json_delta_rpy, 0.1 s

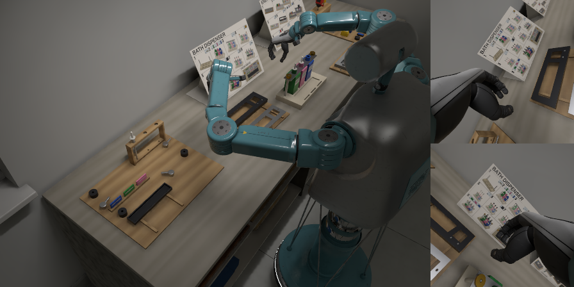R 620 -206 242, 0 0 -100, 98 20 0, 28, tips 15 25 125, 23 68 126, 7 69 126. L 620 174 224, 0 0 -100, -92 39 0, 27, tips 15 -26 124, 24 -68 125, 7 -68 125. Base. Camera -244 952 1139, 52 -47 -72, -67 -74 1

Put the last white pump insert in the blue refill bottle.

{"base": {"forward": -3.6, "left": 25.8, "turn_left": 2.5}}
